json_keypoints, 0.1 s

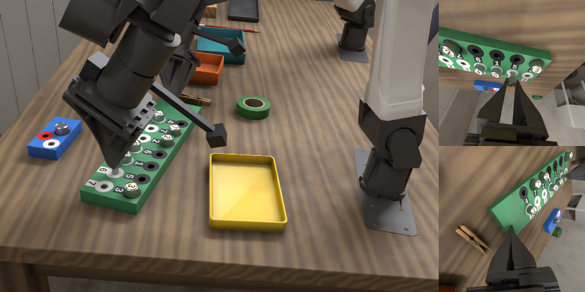R 415 173 30, 22 59 -78, 30 72 63, 0. L 437 398 48, 50 -5 -86, 10 100 0, 18. Camera 245 871 407, 10 -83 -55, -98 -17 8
{"right": {"points": [388.6, 102.5, 123.6, 412.3, 165.9, 24.0, 418.2, 180.3, 36.6]}, "left": {"points": [377.1, 403.7, 152.3, 438.9, 416.4, 48.4, 435.2, 379.0, 48.5]}}

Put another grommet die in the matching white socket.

{"right": {"points": [388.4, 102.6, 123.6, 412.3, 166.0, 24.0, 418.2, 180.4, 36.6]}, "left": {"points": [379.6, 403.0, 147.6, 439.9, 413.0, 43.0, 436.6, 380.1, 43.2]}}
